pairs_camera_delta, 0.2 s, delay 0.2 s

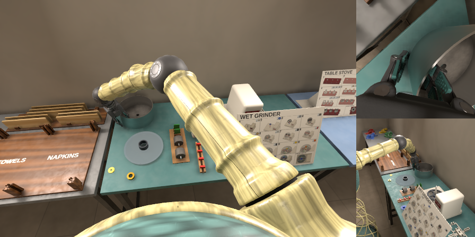R -338 8 992, 19 55 82, 73 -64 26, 46. Base. Camera 1614, 0 -69 -72

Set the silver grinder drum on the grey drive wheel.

position x=+0 y=+0 z=+0 rotation rx=+0.0 ry=+0.2 rz=+0.2 grip=-40 | base forward=+0 left=+0 turn_left=+0.0
